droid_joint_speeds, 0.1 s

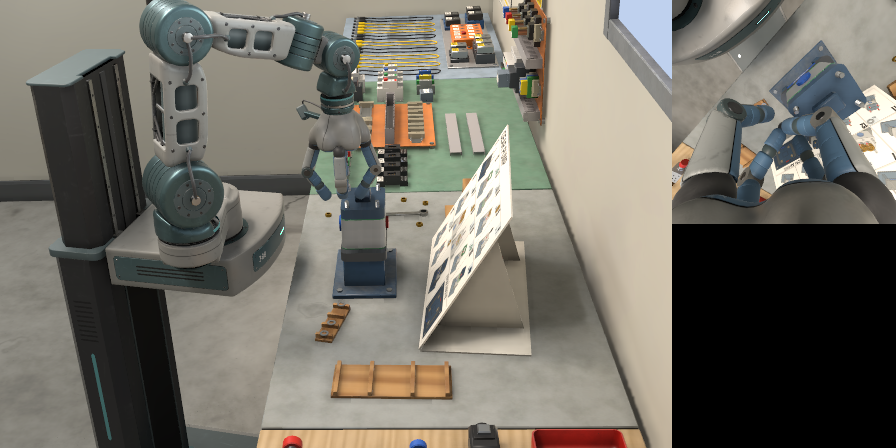R joints 75 -119 -3 117 0 65 29, 322 48 1015, 1 0 -100, 97 25 1, 42, tips 0 -30 157, 9 0 151, 0 30 157, -9 0 151. Torso joints 587. Base. Camera 767 -1436 1713, -27 86 -44, 96 27 -5

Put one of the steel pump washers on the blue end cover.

[-0.11, -0.09, 0.12, -0.02, 0.06, -0.09, 0.26, 0.74, 0.000, 0.000, 0.000, 0.000, 0.000, 0.000, 0.000, 0.000, 0.000, 0.000, 0.000, 0.000, 0.000, 0.000, 0.000, 0.00]
